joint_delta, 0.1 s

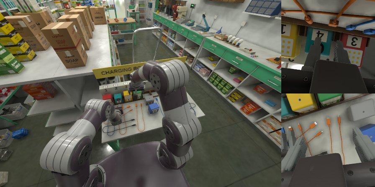R joints -11 15 13 103 -14 30 29, 504 -134 233, 34 -5 -94, -15 -99 0, 94. L joints -25 28 61 81 -154 52 -5, 541 45 54, 87 -3 -49, 4 100 0, 29. Torso joints 695. Base. Camera 18 -23 769, 64 -19 -74, -29 -96 0

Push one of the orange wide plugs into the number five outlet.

R500504492505500500500500 L504506526466502497498500 B500500500
